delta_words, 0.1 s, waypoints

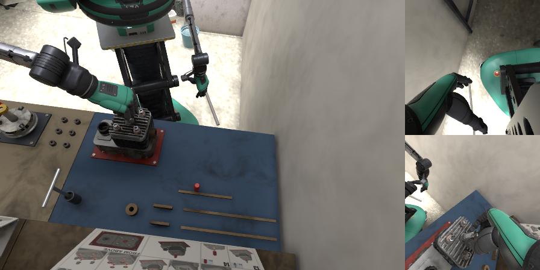R -186 532 361, -1 100 1, 99 1 11, 8, tips 15 31 124, 15 63 126, 7 44 70, -9 41 64, -21 39 58. L -2 886 777, -44 76 48, -61 -65 46, 96, tips 15 12 123, 21 -106 124, 4 -106 125, -13 -107 122, -28 -104 102. Base. Camera 1522, 5 87 48, 100 -6 0

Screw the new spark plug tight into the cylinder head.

R right 2 near 1 ccw 22 close 1t500500500i500500500m499500502r500500501l500500501 L right 1 down 1 tipaway 0 B500500500
